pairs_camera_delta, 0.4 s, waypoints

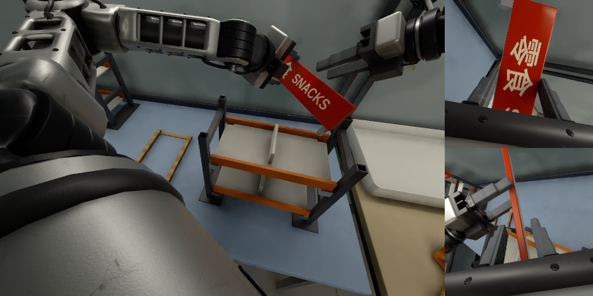R 226 -168 382, -56 -2 83, 82 14 56, 36. L 161 -204 462, 66 -12 74, 50 -67 -55, 60. Base. Head 45 49. Camera 532, 0 -66 -75

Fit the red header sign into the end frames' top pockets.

R: position x=-33 y=-3 z=+47 rotation rx=+0.4 ry=-0.5 rz=+0.2 | L: position x=-1 y=+0 z=+0 rotation rx=+0.0 ry=+0.1 rz=+0.0 grip=-10 | base forward=+0 left=+0 turn_left=+0.0
